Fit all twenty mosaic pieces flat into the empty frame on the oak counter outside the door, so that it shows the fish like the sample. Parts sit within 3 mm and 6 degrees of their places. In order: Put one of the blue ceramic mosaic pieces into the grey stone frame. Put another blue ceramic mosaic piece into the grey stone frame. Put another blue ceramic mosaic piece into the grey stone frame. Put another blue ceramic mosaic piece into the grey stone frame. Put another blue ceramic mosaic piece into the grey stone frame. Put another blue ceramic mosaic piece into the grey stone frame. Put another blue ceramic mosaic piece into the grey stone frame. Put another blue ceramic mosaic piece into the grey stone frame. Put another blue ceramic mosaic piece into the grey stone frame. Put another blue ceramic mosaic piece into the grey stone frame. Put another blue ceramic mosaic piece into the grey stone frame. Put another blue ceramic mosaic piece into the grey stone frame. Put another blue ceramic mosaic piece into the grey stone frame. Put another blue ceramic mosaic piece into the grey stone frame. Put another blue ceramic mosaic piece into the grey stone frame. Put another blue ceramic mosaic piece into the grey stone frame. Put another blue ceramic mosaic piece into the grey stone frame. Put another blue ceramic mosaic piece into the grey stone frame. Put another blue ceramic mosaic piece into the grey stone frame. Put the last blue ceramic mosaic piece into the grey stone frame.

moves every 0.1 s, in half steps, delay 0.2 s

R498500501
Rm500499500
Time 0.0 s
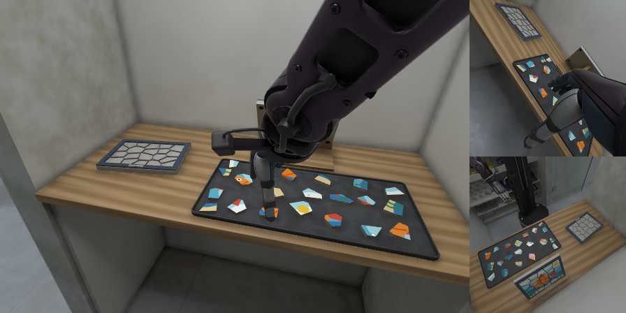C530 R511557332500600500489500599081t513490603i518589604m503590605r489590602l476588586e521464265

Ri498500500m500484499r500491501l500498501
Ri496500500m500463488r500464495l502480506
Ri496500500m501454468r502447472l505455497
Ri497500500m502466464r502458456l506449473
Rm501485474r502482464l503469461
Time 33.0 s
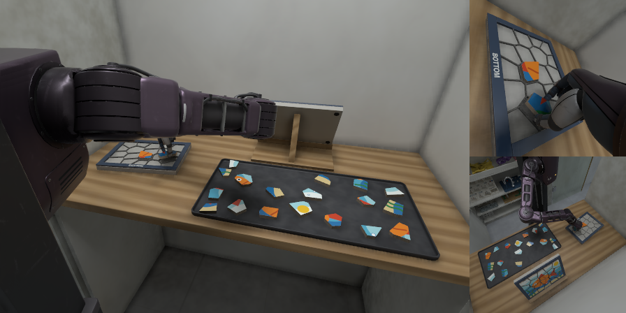C530 R443605449499600501436498577016t513520604i513558605m505538553r491536547l482535542e512552392

hold
hold
hold
R497506497501500502500
R497514497503498500500
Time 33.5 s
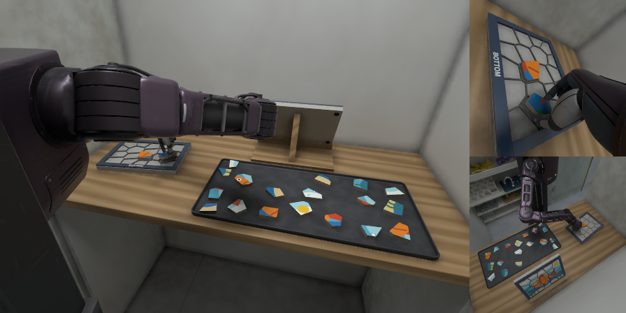C530 R443605449499600501436498577016t513520604i513558605m505538553r491536547l482535542e512552392

R499516498503498500500
R497514500t500508498i501493498
Rt500503500i500498500
Rt500499500i500501500
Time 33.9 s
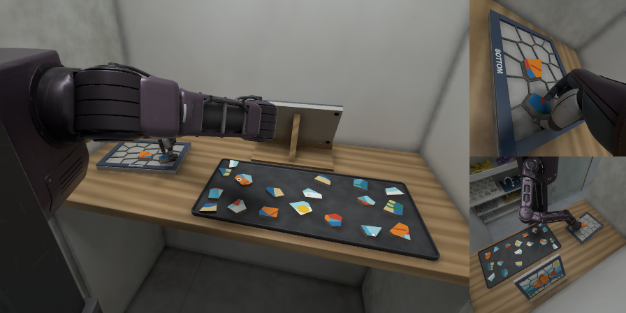C530 R443607449498600503436497577016t513520604i513558605m505538553r491536547l482535542e512553391

Rt500497500i500503500
Rt500496500i500504500
hold
Rm500499504r500499503l500499503
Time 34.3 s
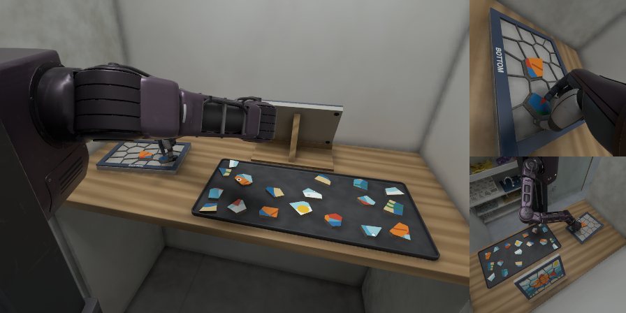C530 R443609449498600503436497577019t513517605i513560605m505538553r491536547l482535542e512553391

Rm500500505
Rm500500505r500499506l501498505
Rm500500505r500499504l500500503
Rm500499504r500500503l500500502
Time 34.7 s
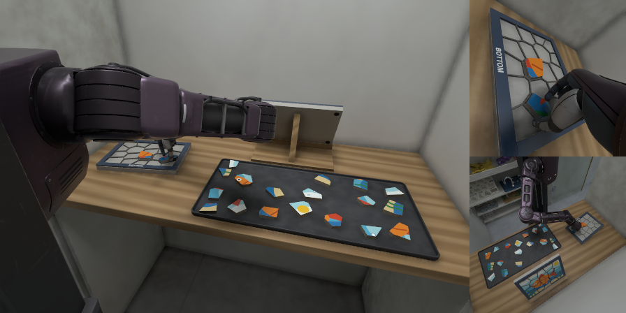C530 R443608449498600503436497577023t513515605i513563605m505537557r491535550l482534545e512553391

Rm500499503r500500502l500500501
Rm500500502l500500501
Rl500500501
R499490498r500500501
R499472498
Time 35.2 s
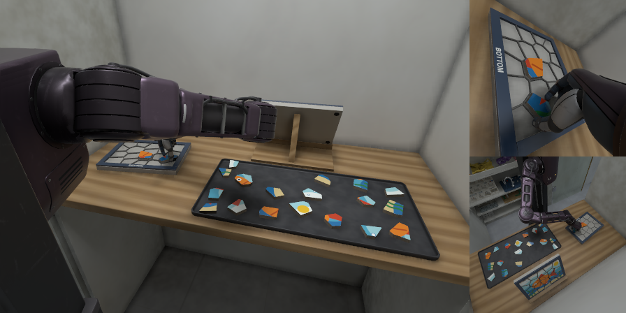C530 R443608449498600503436497577022t513515605i513563605m505537562r492534554l482534548e512553391

R513460494500508500500t500490500i500510500r500499501
R537460485500520500500
R571472472500536500500
R601486459500552500500
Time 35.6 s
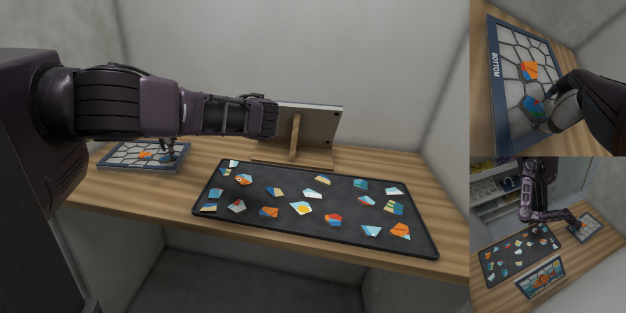C530 R445603448498600503439497579030t513510605i513568606m505537562r492534555l481534549e513551391

R619494449500562500500l501499501
R625498444500566500500
R626500441499568498500
R623500438499568498500
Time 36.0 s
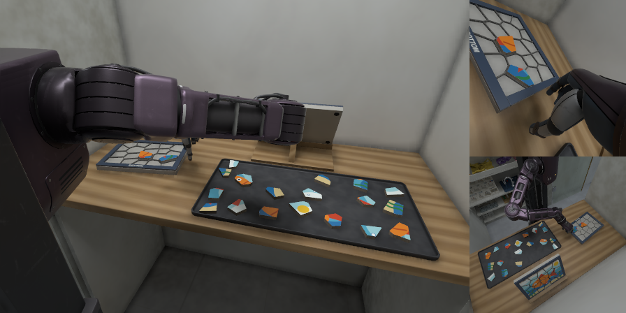C530 R465600440499600504470496595037t513505605i513573605m505537562r492533555l482533549e524547377

R622500437497568500500
R621500432498568501500
R621500430500568500500
R618500426499568498500
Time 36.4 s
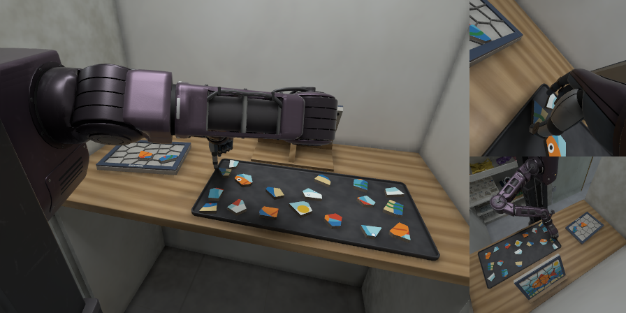C530 R491600428500600503517497599038t512505605i513573605m505537562r492533556l482533550e532539359

R616500423499568498500e507444437
R613500423499568498500e503450438
R610502420500568500500
R611508417497566500500
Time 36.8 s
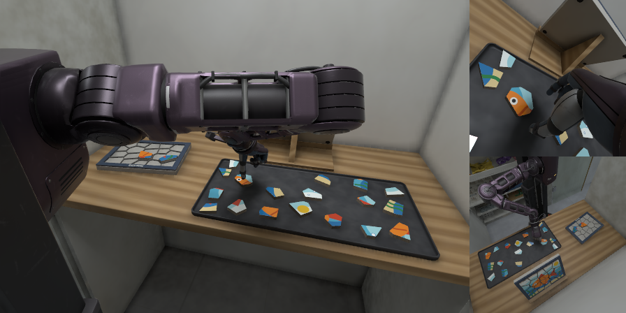C530 R515600413501600503560497580038t512505605i513573605m505537562r492533556l482533550e535526345

R602516417497564500500
R592524423499558498500
R572530437500548500500
R549532459500532500500
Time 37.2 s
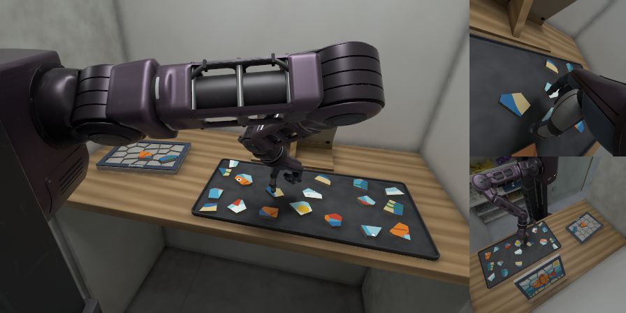C530 R534602398502600501586498550038t512505605i513573605m505537562r492533556l482533550e534518335

R524524479499516498500
R506512492499506498500
hold
hold
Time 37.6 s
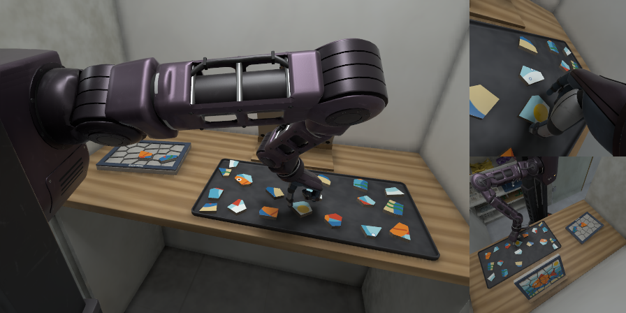C530 R546608389502600501596498527038t513505605i513573605m505537562r492533556l482533550e533517334

R498500501
hold
R498508504
R498516504
R498520504
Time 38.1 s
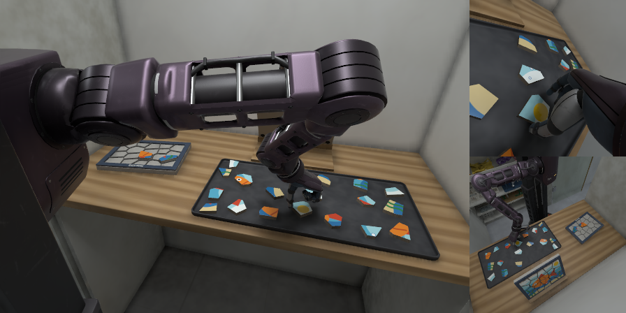C530 R545608389502600501596498527038t513505605i513573605m505537562r492533556l482533550e534518335

R497518503
R498512501
hold
hold
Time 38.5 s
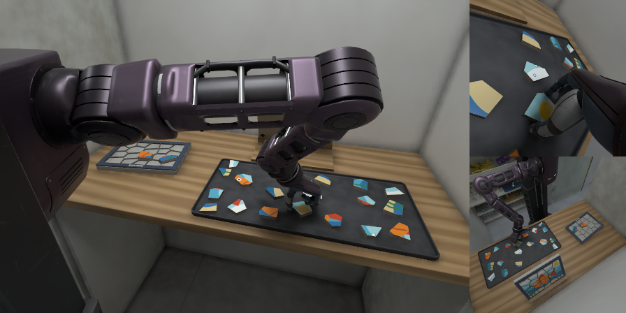C530 R545612389502600501596498527038t513505605i513573605m505537562r492533556l482533550e534520337

Rt500504500i500496500
hold
Rt500504500i500496500
Rt500504500i500495500
Ri500495500
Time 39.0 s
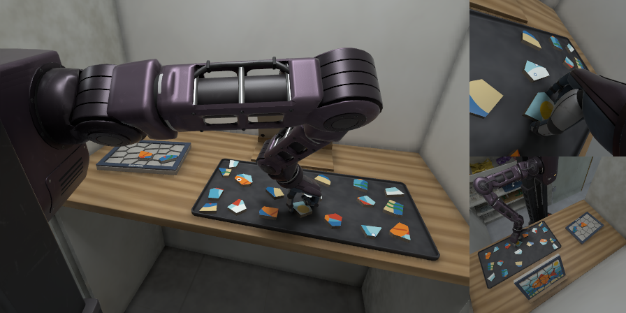C530 R546613389502600501596498527034t513507605i513570605m505537562r492533556l482533550e534520337

Rt500504500i500495500
Rt500501500i500498500
Rt500506499i500494499m500500499r500500499l500500499
Rt501510499i501490499m500500497r500500497l500500498
Rt501511499
Rt500512499i501488498m500500497l501500498
Rm500500497r500500498l501501498
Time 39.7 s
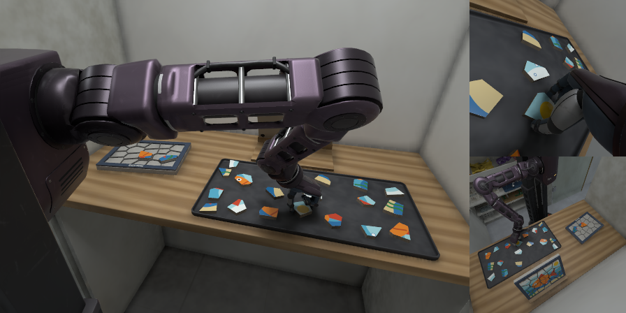C530 R546613389502600501596498527028t513511604i512565605m505537561r492533554l482533549e534520337

Rr500500498
Rm500500497r500500498l500500498
hold
Rm500500498r500500498l500500498
Rm500500498r500500498
hold
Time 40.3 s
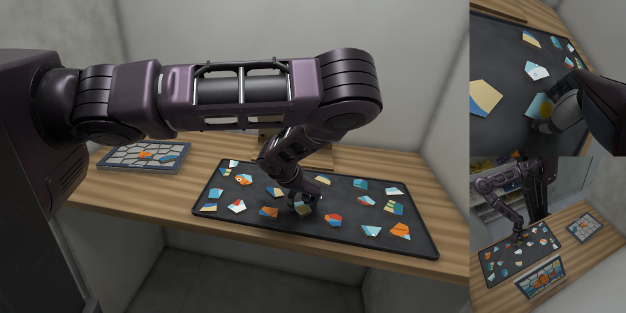C530 R546613389502600501596498527027t512511605i512564605m505537555r492533550l482533545e534520337

R497498503
Rm500501499r500501499l500501499
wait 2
R497482500
R495462504498498501500r500501499
R484452519500486500500
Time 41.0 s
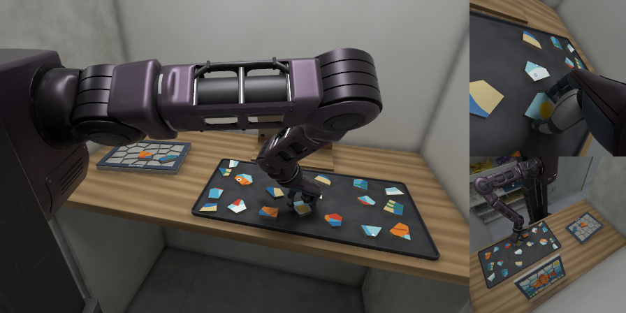C530 R545612389502600501596498527028t512511605i512564605m505538553r492534548l482535543e534520337

R466456537500470500500
R445462562500452500500
R428470582500438500500
R416482589500432500500r499501499
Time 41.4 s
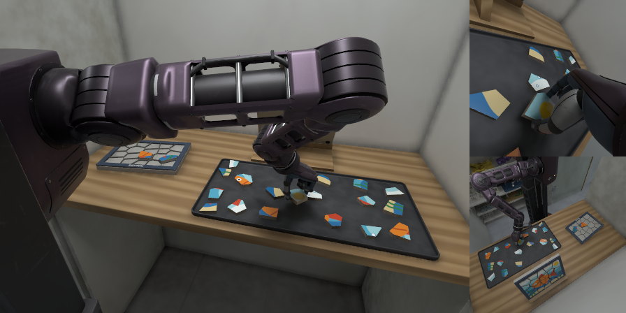C530 R542605393502600501593498536028t512511605i512564605m505538553r492535547l482535543e533517334

R413492589500430500500
R412498587500428500500
R413500586501428502500
R412500582501430502500
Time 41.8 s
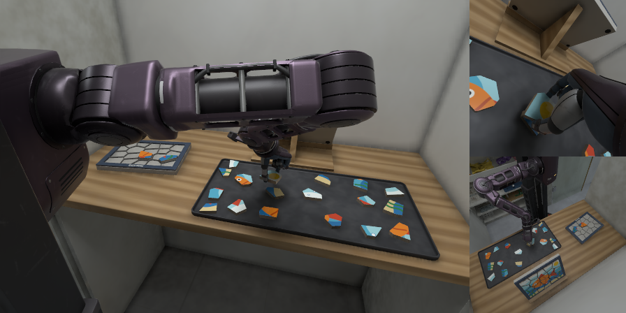C530 R525600412502600501564498577028t512511605i512564605m505538553r491536547l482535543e534521339

R409500582501430502500
R405498580501430502500
R407498579500430500500
R405498577500430500500
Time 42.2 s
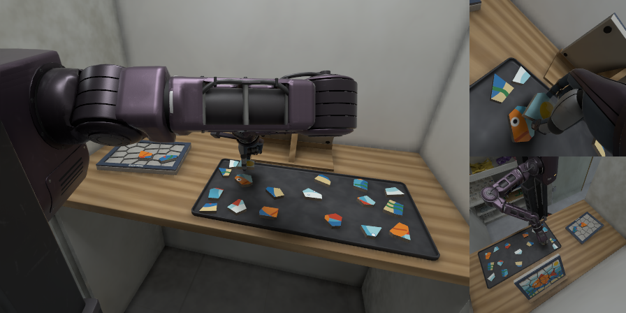C530 R507601428500600501520499598028t512511605i512564605m505538553r491536547l482535543e534530349

R403500574501430502500e475546579
R402500572501428502500e467538588
R402498570502428499500
R400498568502428499500
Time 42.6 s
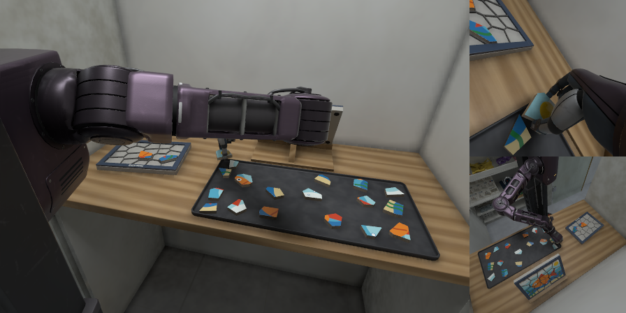C530 R488601443499600501472499596028t512511605i512564605m505538553r491536547l482535543e531540363

R398500565500430500500
R397498564500430500500
R397498561503430500500
R400504555503434500500
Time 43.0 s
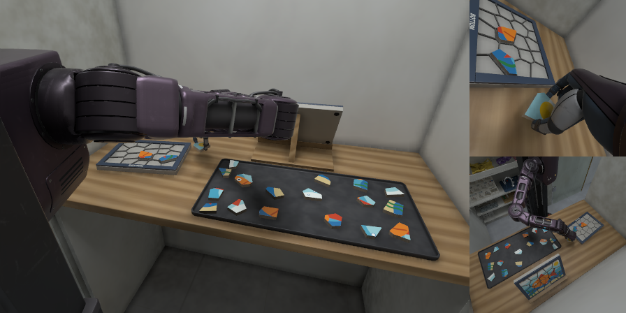C530 R468601457498600500430499571028t512511605i512564605m505538553r491536547l482535543e521547383

R412512548500442500500
R436520533500458500500
R462524517503476500500
R485518504503490500500
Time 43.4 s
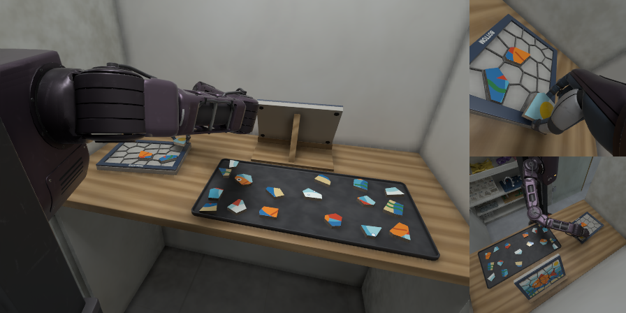C530 R450602468498600499406498535028t512511605i512564605m505538553r491536547l482535543e502552401

hold
R499500498
hold
hold
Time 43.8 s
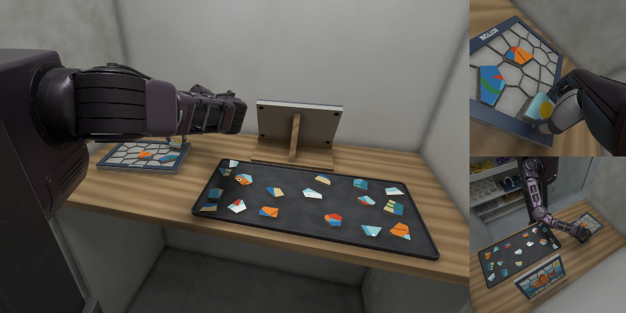C530 R447605470497600500404498528028t512511605i512564605m505538553r491536547l482535543e495554405

R499508498500500497500
R500514497
R500514497
R499506498t500509499i501492499
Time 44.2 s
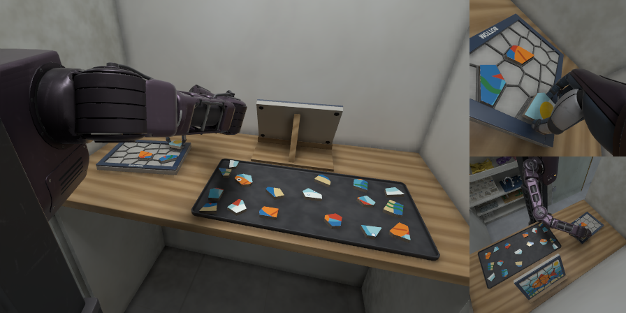C530 R447607470498600500404499528028t512511605i512564605m505538553r491536547l482535543e495554405

Rt500503500i500497500
Rt500499500i500501500
Rt500497500i500503500
Rt500495500i500504500
hold
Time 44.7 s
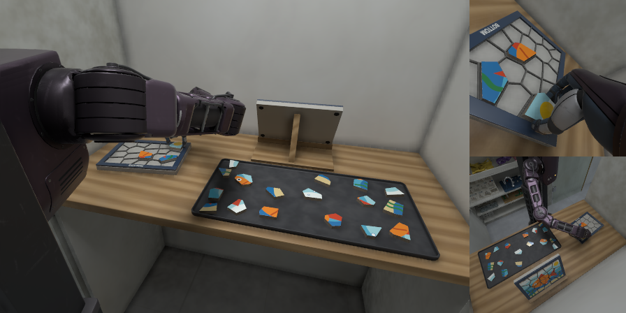C530 R447608470499600500404499528029t512510605i512566605m505538553r491536547l482535543e494555405

hold
Rt500497500
Rt500497500
Rt500497500
hold
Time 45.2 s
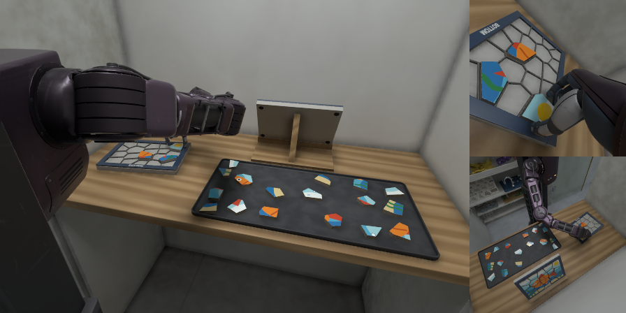C530 R447608470499600500404499528035t512506605i512569605m505538553r491536547l482535543e494555405

hold
R499482498
R502464496500502500500t500493499i500506500m500499502r500500501l500500501
R520458483500508500500t500497500m500499505r500498505l501498502
R545466467500518500500t500499500m500498506r500499504l500499504e566478463
R577480448500528500500t501502500m500499506l500499503e591480434
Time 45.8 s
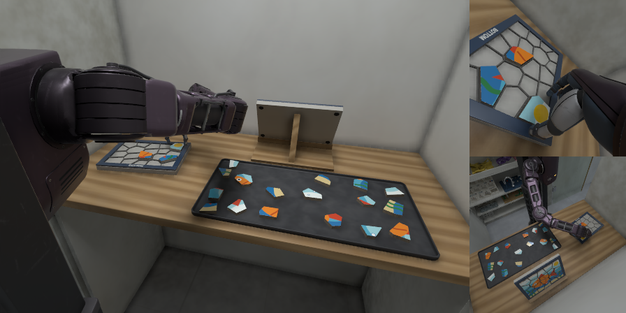C530 R447604469499600500404499529041t512502604i512573606m505537554r491535547l482535543e495554405

R598492433500536500500m500500504r500500502e601480412
R609498424501542502500t500501500m500501503l500500501e600478398
R610498423501542502500r500500502l501500501
R610500426500542500500m500500501l501500501
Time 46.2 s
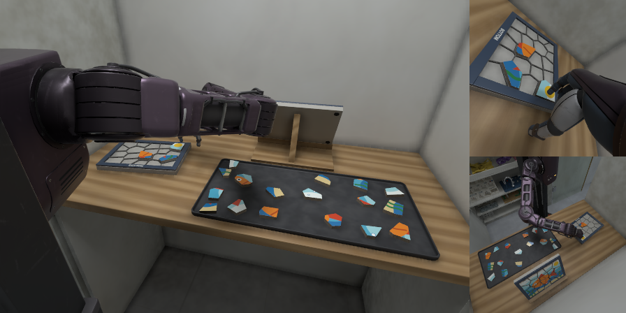C530 R464601459499600500412499548041t513503604i512575606m505536561r491534552l482533547e511550393

R610500426498542501500i501500500r500500502l500500501
R610500426498542501500l500500501
R612500424500542500500r500500502l500500501
R610500426499542498500l500500501
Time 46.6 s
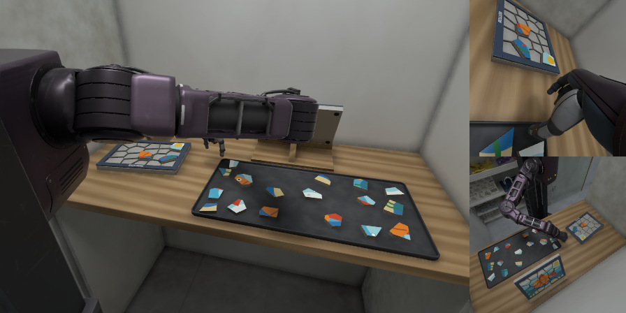C530 R486601444498600501431498572041t513503604i513575606m505537562r491534554l482533548e527543371

R610498426499542498500
R610498426500542500500l501500501
R608500427500542500500
R612500424500542500500
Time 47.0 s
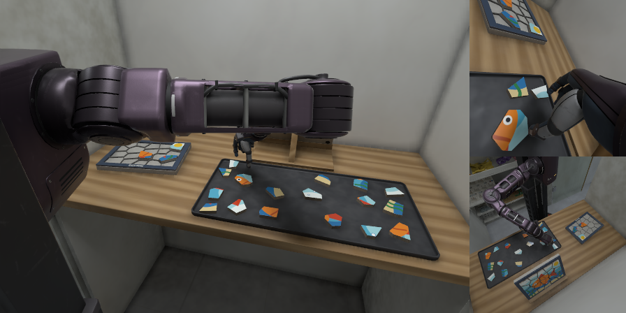C530 R509600429499600501455498589041t512503604i513575606m505537562r491534555l482533549e534531352

R612500424500542500500e495458439
R611500427500542500500
R610500429499542498500
R608500427499542498500
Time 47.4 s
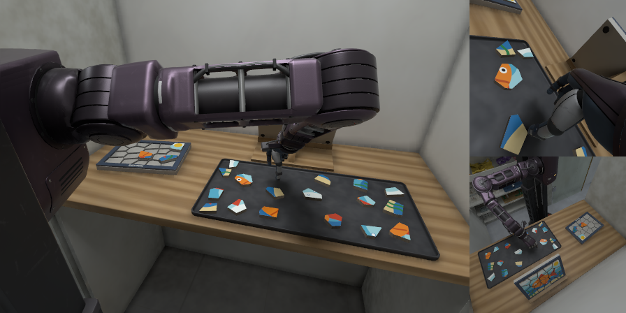C530 R532600414499600502482498598041t512503604i513575606m505537562r491534555l482533550e534520338

R608498427499542498500
R610498429500542500500
R611500427500542500500
R611500427499542498500
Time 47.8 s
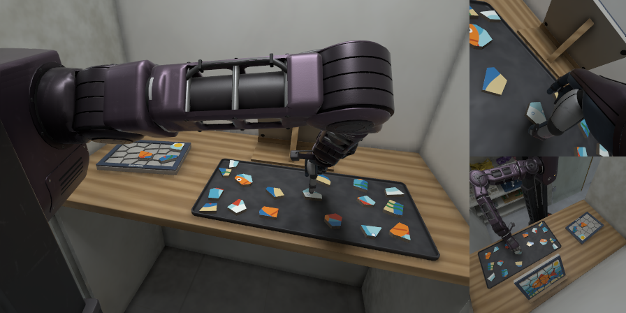C530 R554600399500600502512498599041t512503604i513575606m505537562r491534555l482533550e532517328

R611500427499544498500
R610504429499544498500
R610510429499542498500
R601518433499538498500
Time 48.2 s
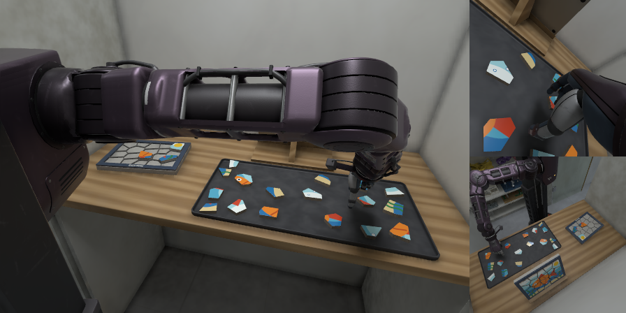C530 R577601384500600502541498591041t512503604i513575606m505537562r491534555l482533550e531520321

R590526442500534497500
R563530460500524497500e507556523
R537528479499516498500e501546520
R515518493e502532514
